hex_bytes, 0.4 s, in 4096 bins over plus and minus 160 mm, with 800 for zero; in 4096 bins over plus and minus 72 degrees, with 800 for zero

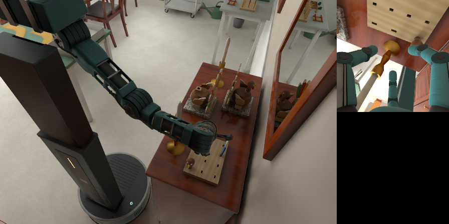R 140 728 471, -7 95 32, -61 21 -76, 67, tips 0 -42 153, 37 21 152, -36 21 153. Base. Camera 899, 2 76 65, 100 -3 0

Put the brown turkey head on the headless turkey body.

901AC09C481B90A7E48B3800800800800800800800800800800800800
